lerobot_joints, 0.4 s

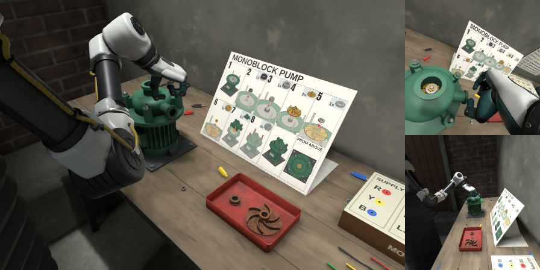R joints 7 25 109 -8 -101 72, 414 -433 215, 6 5 -100, 30 -95 -3, 13, tips 18 27 107, 17 66 108, 6 44 74, -10 40 66, -21 39 59. Torso joints 443. Base. Camera -315 -438 592, 82 -9 -57, -12 -99 -1
{"j1.pos": 6.9, "j2.pos": 25.1, "j3.pos": 109.1, "j4.pos": -7.7, "j5.pos": -101.1, "j6.pos": 71.6, "grip.pos": 13, "thumb_x.pos": 17.5, "thumb_y.pos": 27.4, "thumb_z.pos": 106.7, "index_x.pos": 17.4, "index_y.pos": 66.5, "index_z.pos": 108.1, "middle_x.pos": 6.1, "middle_y.pos": 43.5, "middle_z.pos": 73.8, "ring_x.pos": -10.0, "ring_y.pos": 40.2, "ring_z.pos": 65.7, "little_x.pos": -21.1, "little_y.pos": 39.2, "little_z.pos": 59.5, "t1.pos": 442.8, "forward.pos": 0.0, "left.pos": 0.0, "turn_left.pos": 0.0}

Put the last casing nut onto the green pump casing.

{"j1.pos": -12.9, "j2.pos": 28.5, "j3.pos": 114.1, "j4.pos": -9.3, "j5.pos": -92.3, "j6.pos": 92.0, "grip.pos": 13, "thumb_x.pos": 17.5, "thumb_y.pos": 27.5, "thumb_z.pos": 106.8, "index_x.pos": 17.3, "index_y.pos": 65.9, "index_z.pos": 108.0, "middle_x.pos": 6.0, "middle_y.pos": 43.6, "middle_z.pos": 73.7, "ring_x.pos": -10.0, "ring_y.pos": 40.2, "ring_z.pos": 65.4, "little_x.pos": -21.6, "little_y.pos": 39.2, "little_z.pos": 59.5, "t1.pos": 442.8, "forward.pos": -0.1, "left.pos": 0.0, "turn_left.pos": 0.0}
